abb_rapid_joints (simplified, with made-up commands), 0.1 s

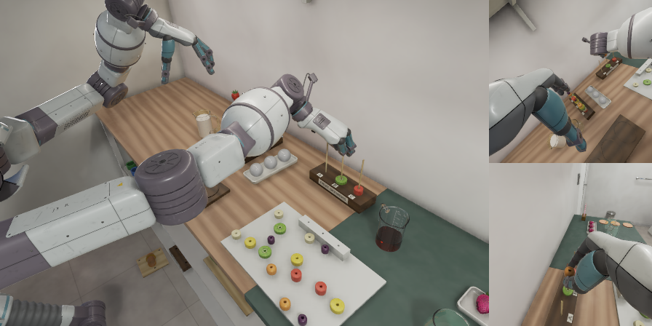R joints 127 2 -97 44 -127 86 -51, 1065 -13 171, 45 12 -88, 25 -97 0, 10, tips 21 37 153, 23 80 155, 9 56 78. L joints 114 50 -38 112 68 -112 45, 689 274 398, 0 0 -100, -100 0 0, 119, tips 21 14 152, 30 -130 154, 6 -130 154. Torso joints 364. Base. Camera 584 -700 756, 19 78 -60, 94 -32 -11
T_ROB_R: MoveAbsJ [126.9,2.5,-97.1,44.3,-126.8,85.6,-51.1], v10, fine, tool0;
T_ROB_R: g_MoveTo 10.3;
T_ROB_R: Set_thumb [21.4,37.5,153.0];
T_ROB_R: Set_index [23.2,80.0,154.5];
T_ROB_R: Set_middle [8.8,56.3,78.2];
T_ROB_L: MoveAbsJ [113.5,49.6,-37.6,111.8,68.0,-112.2,44.6], v10, fine, tool0;
T_ROB_L: g_MoveTo 119.0;
T_ROB_L: Set_thumb [21.5,13.7,151.9];
T_ROB_L: Set_index [29.9,-129.6,153.6];
T_ROB_L: Set_middle [5.8,-130.1,154.5];
Set_torso [363.9];
Set_base [0.0,0.0,0.0];

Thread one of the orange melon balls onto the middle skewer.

T_ROB_R: MoveAbsJ [127.0,2.4,-97.0,44.1,-126.7,85.6,-51.2], v10, fine, tool0;
T_ROB_R: g_MoveTo 10.4;
T_ROB_R: Set_thumb [21.4,37.0,152.5];
T_ROB_R: Set_index [23.2,80.5,154.5];
T_ROB_R: Set_middle [8.8,56.4,78.1];
Set_base [0.1,0.0,0.0];
